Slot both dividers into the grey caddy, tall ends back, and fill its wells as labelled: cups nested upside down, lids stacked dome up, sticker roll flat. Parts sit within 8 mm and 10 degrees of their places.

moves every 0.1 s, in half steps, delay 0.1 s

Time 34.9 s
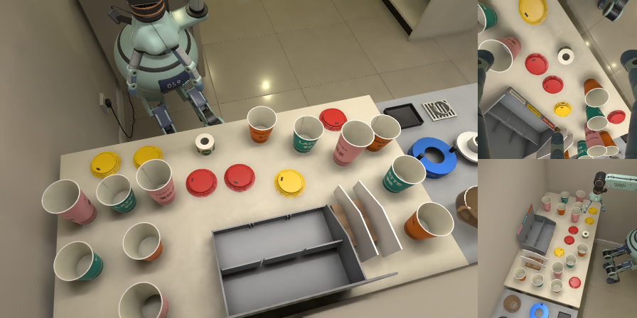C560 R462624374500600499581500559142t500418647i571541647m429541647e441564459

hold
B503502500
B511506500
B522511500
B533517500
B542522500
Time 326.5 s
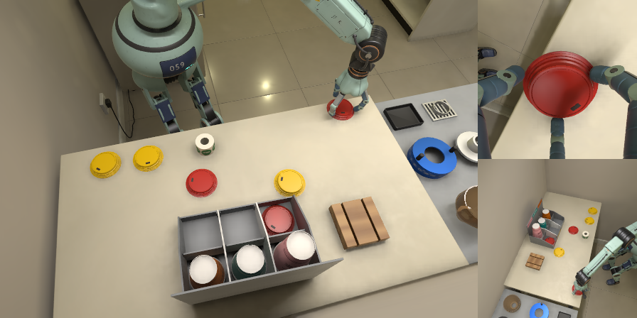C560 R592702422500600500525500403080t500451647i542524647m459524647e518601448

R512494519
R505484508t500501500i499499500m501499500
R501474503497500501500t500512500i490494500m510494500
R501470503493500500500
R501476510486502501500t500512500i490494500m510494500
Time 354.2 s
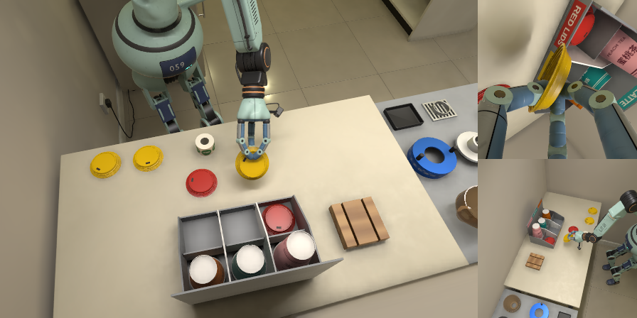C560 R510676348500562421506422438003t500485645i506503646m494504646e479563429

R469484404509502496500
R471488408509500496500
R477494426508500495500
R485498447503498495500
R494498471
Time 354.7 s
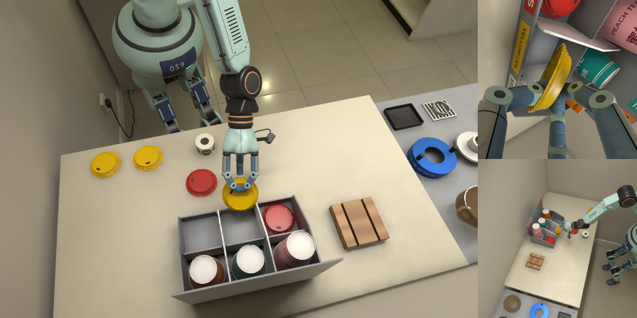C560 R502673325502568427502427432003t500485645i506503646m494504646e472566420

R498500492
hold
hold
hold
hold
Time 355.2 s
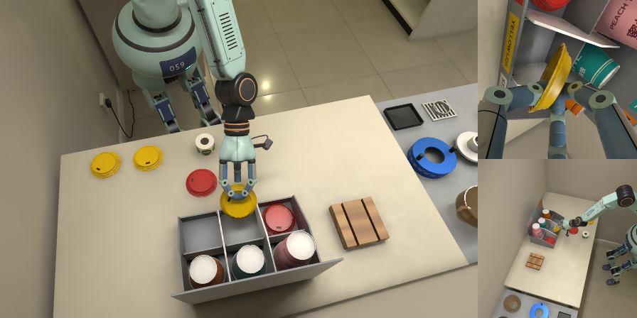C560 R502673323503568427502427432003t500485645i506503646m494504646e472566420

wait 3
R502508489504500500500
R504516477507502500500
R507530465507502500500
R508540458505500499500
R510542457
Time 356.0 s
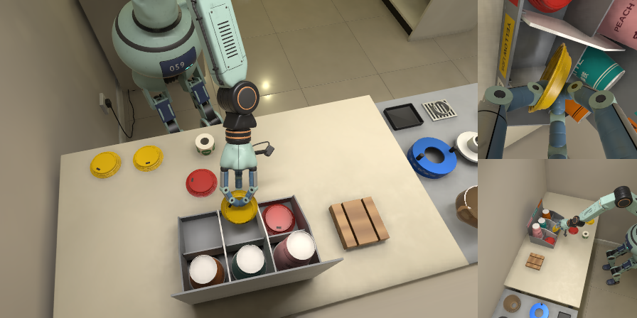C560 R503678317502571430502430429003t500485645i506503646m494504646e473573415

R507540460
R508534467
R506526474t500506498i490494494m509494494
R504514486t500502499i497498498m503498498
Rt500499500i501501500m499501500
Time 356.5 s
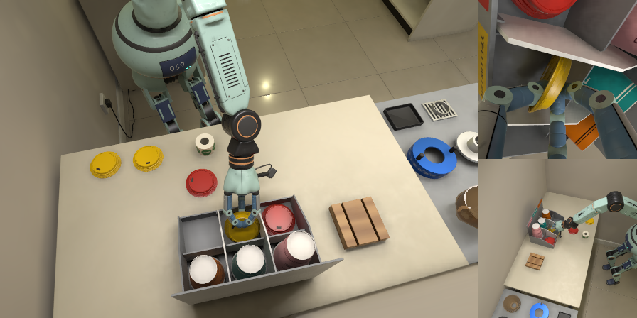C560 R505687308502572430502430428003t500485645i506503646m494504646e474583409

Rt500497500i503502500m497502500
Rt500495500i504502500m496502500
Rt500488500i513507500m488507500
Rt500492501m488506501
Rt500498501
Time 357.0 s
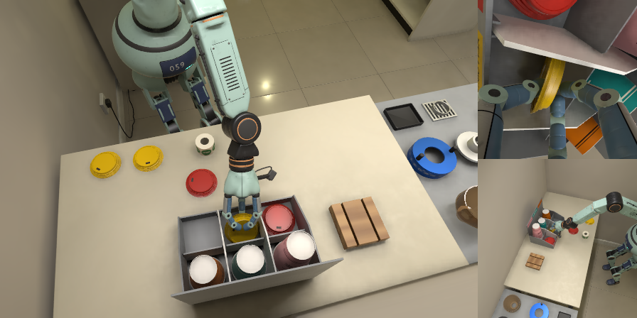C560 R505687308503572430502430428022t500475645i514508646m486508646e474583409

hold
Rm498501500
hold
hold
R496504514
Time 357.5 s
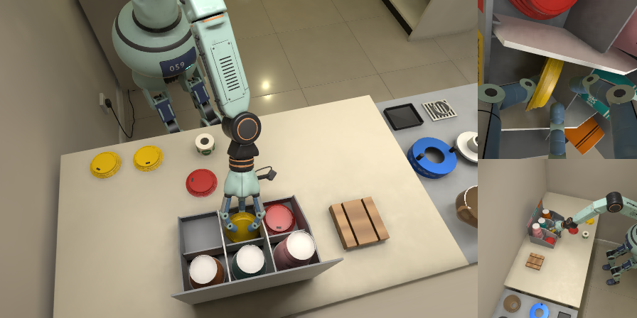C560 R505687308503572430502430428031t500476646i520512646m479512647e474583409

R493506531
R495504544
R494500550t500494500i506503500m494504500
R481496551504498500500t500482500i516509500m484510500
R462490547509496501500t500477500i521512500m480512500
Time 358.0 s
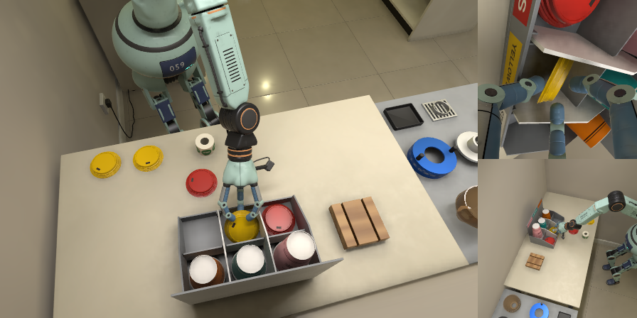C560 R502688320503572431502431428045t500469647i526515646m474515647e474576413

R436488545514494499500
R416488543519492500500i509505500
R402494539521492501500
R400500536522494502500
R399504533522494502500
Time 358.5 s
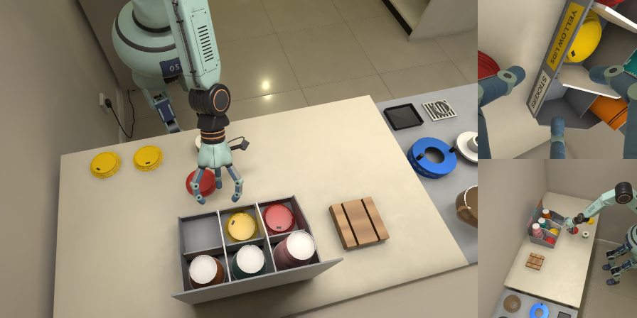C560 R483686330507581442507441419080t500452646i542524647m459524647e461564416

R399506533521494501500
R396508533519496500500
R396510533518496501500
R398512534518496501500
R400512536519496500500
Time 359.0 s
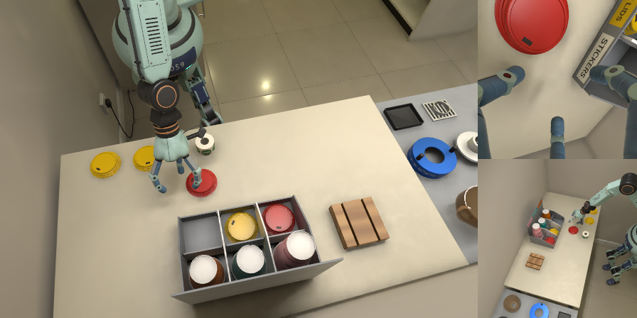C560 R457687339509590457511456411080t500452646i542524647m458524647e447560417

R400512536517496499500
R401512534516494500500
R401510534518494501500
R402510532519494504500
R402510532522494506500
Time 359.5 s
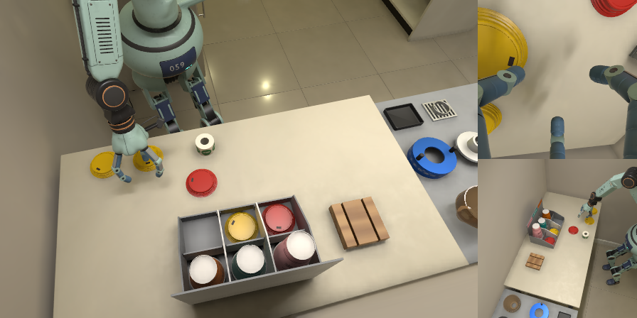C560 R430690349511596473516471406080t500452646i542524647m458524647e432559416

R403510530523494509500
R404508529525494513500
R410506526526492515500
R428506520522494513500
R448504513517496510500
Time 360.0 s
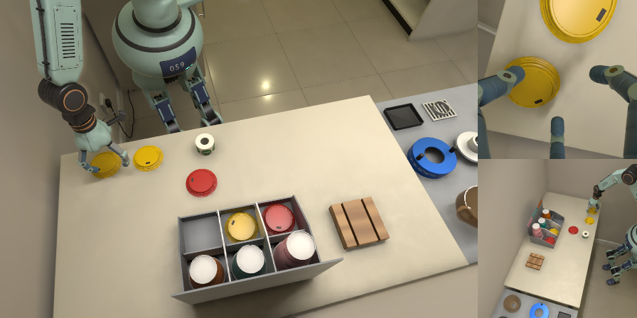C560 R402692359503600496524496403080t500452646i542524647m458524647e422563413

R474502505
R493500500502500504500
hold
hold
hold
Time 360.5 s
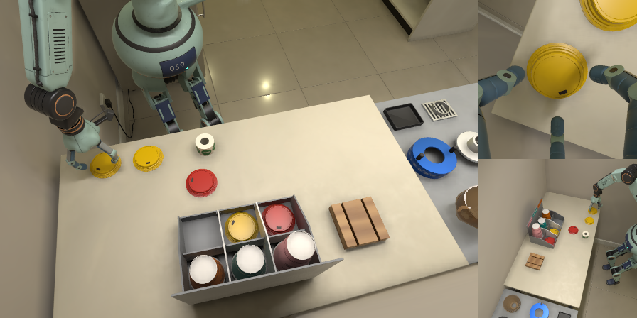C560 R399693360500600500525500403080t500452646i542524647m458524647e421564412

hold
R500518500
R500536500
R497544501
R493542508
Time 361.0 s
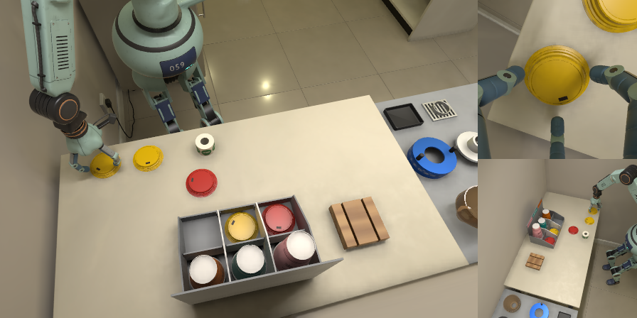C560 R399699359500600500525500403080t500452646i542524647m458524647e420568409

R482528526
R472510544
R468500546
R472498539
R480500530
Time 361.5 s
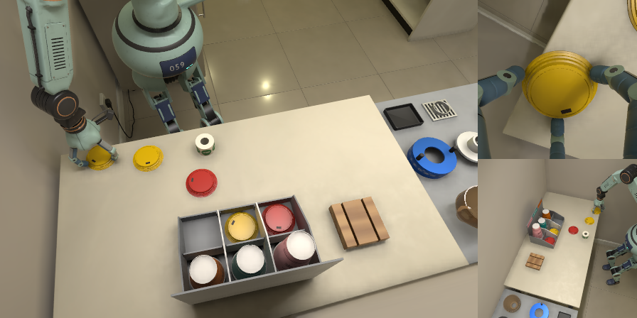C560 R392702369500600500525500403080t500452646i542524647m458524647e416567411

R486500520
R494492510
R498482503t500506500i495497500m505497500
R499472502498500503500t500512500i489494500m510494500
R501468503496502507500t500512500m510494500
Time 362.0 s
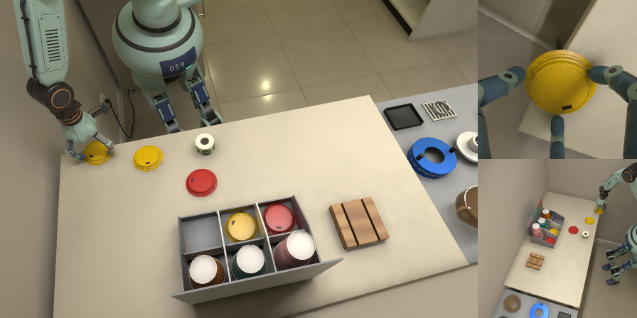C560 R390699372499600499525500403070t500457646i538522647m462522647e416564414

R501476505490502513500t500512500i489494500m510494500
R500488507483504518500t500505500i496498500m504497500
R501494510474504520500t500506499i492495498m508495498
R501498514470504519500t500504500i496498500m504498500
R501500517467504515500t500504500i496498500m504498500
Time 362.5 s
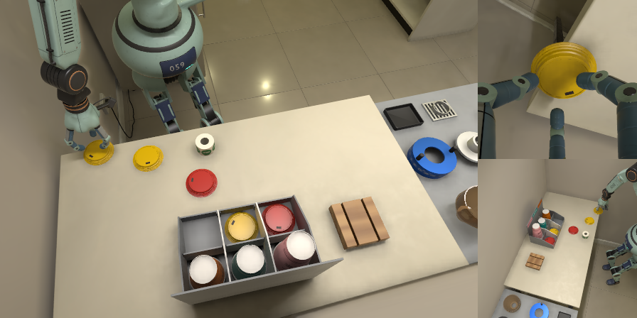C560 R390695374483597482523486404044t500470646i526515646m474515646e421557419

R500502516465504512500t500505499i493496498m507496498
R493504519465504507500t500513495i483490493m517490493
R490506520466500503500t500503499i496498499m504498499
R488508521464496497500t500496502i506503503m495503503
R486508520466492491500
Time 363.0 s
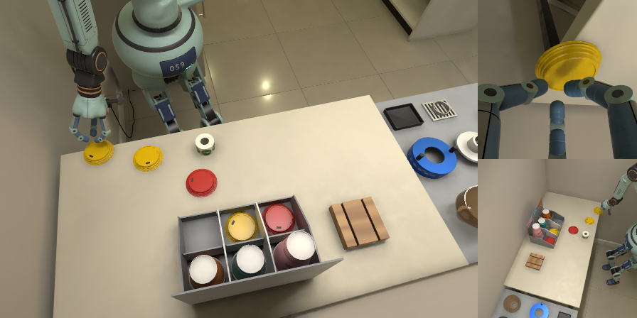C560 R388696378478585452523457413028t500476645i518511644m482511644e417558419

R484508519467490485500
R485508517469488482500
R488508516469488482500
R491510518470488480500
R494512518470488480500
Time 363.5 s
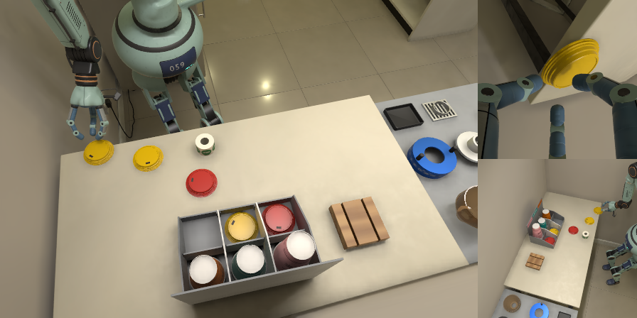C560 R385698382497570428522431431039t500472646i524514647m476514647e395568419

R495514516470488480500
R499516513472488481500
R501516510472488481500
R503518507472488481500
R504518505471490483500
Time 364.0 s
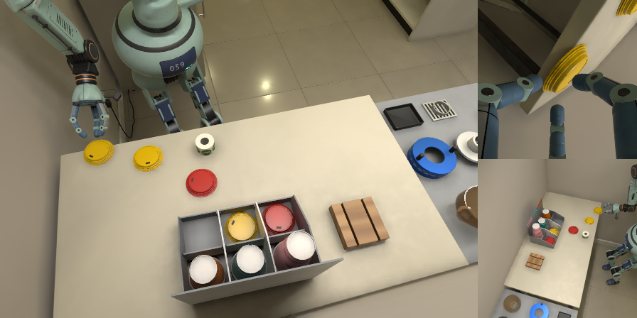C560 R386702385517545412513411457039t500472646i524514647m476514647e373587422

R503514502476492486500
R503510499483494490500
R503506499
hold
hold
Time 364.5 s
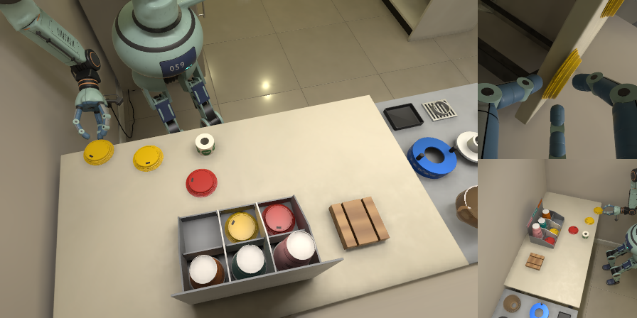C560 R387703386523534409509406467039t500472646i524514647m476514647e366597423

hold
R504500481
R510502464
R511502462
R509498470t500505500i495498500m505497500
R503496483
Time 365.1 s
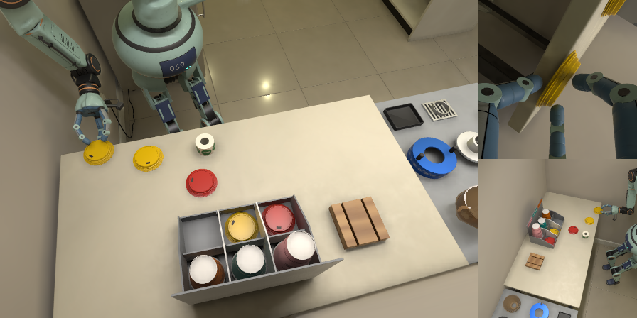C560 R389704379523534409509406467039t500473646i524514647m477514647e372597417

R501496494t500505500i495497500m505497500
R500496500t500505500i495497500m505497500
R500496500t500505500i495497500m505497500
R500496500t500505500i495497500m505497500
R500496500t500499500i495497500m505497500
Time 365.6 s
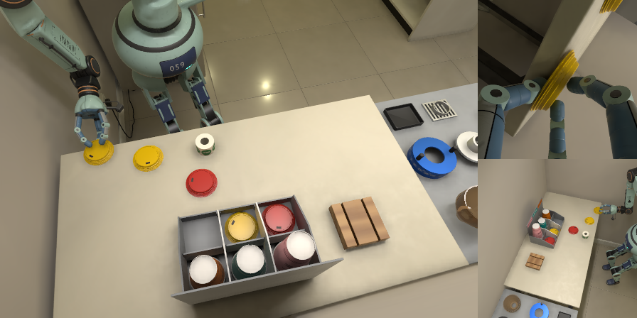C560 R389702377523534409509406467022t500481647i517510647m484510647e373596417

R500496500t500499500i495497499m506496499
R500496500i494496499m506496499
R500496500i495496499m506496499
R500496500i495497500m505496500
Ri495497499m505496499
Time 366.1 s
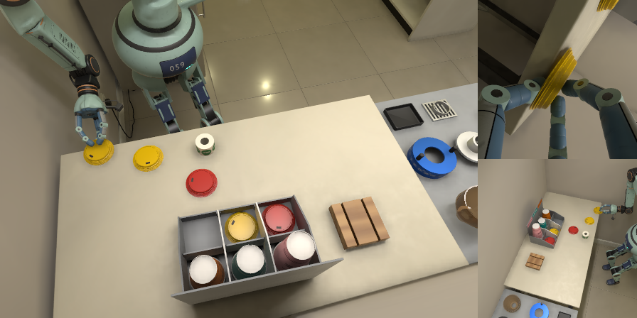C560 R389701378523534409509406467014t500479647i510507647m490507647e373594417

Ri495497499m506496499
Ri495496499
Rt500505498i496496497m505496496
R500498500t500509496i491494494m510493493
R502478492t500513494i487491490m514490489
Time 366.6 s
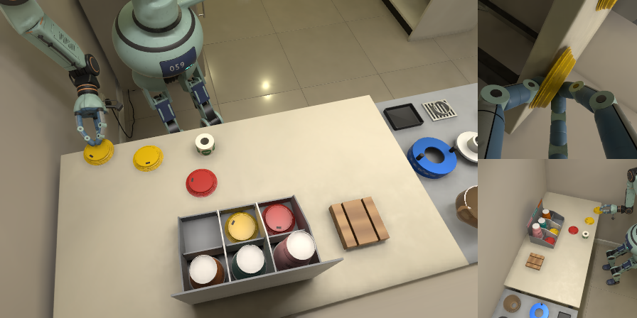C560 R389701378523534409509406467008t500480646i507505647m494505647e373594417

R509458482i487491491m514490490
R531452472504500500500t500508497
R553454462508500502500
R574460454510500503500
R590468451510500503500
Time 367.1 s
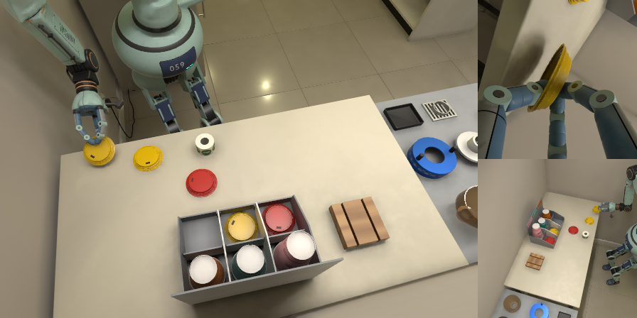C560 R399689369522539411510408463003t500484645i506503646m495503646e391579413

R596474452509500505500
R598476454509500505500
R599478455507502504500
R601478456507502504500
R601478456507502504500
